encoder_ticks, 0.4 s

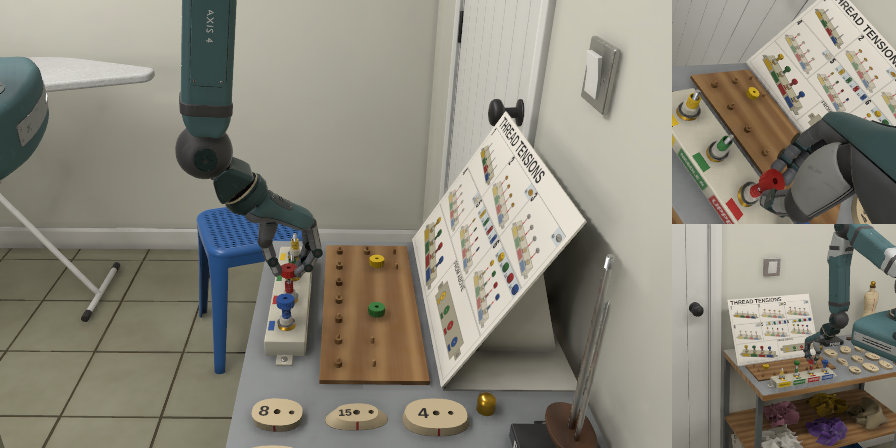R joints 1 57 130 -44 0, 472 8 93, 0 0 -100, 100 -2 0, 18, tips 15 28 125, 21 62 125, 4 59 125. Torso joints 819. Camera 329 -836 615, 22 86 -46, 97 -25 0
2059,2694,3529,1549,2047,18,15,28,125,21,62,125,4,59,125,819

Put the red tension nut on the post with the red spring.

2059,2701,3525,1546,2047,3,16,34,122,21,56,124,4,58,125,819
